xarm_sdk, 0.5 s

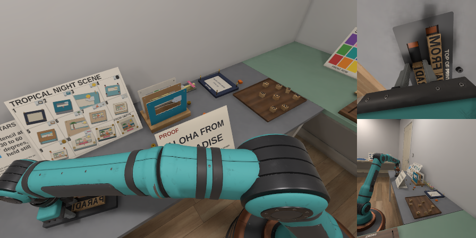R 624 646 32, 0 -1 -100, 93 -36 0, 33. Base. Camera 253 432 632, 57 -37 -73, -59 -80 -6
arm.set_servo_cartesian([623.9, 645.6, 31.9, 179.8, 0.3, 68.8])
arm.set_gripper_position(255)
base.move(0.0, 0.0, 0.0)

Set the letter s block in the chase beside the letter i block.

arm.set_servo_cartesian([599.8, 598.9, 77.8, 180.1, 0.1, 79.5])
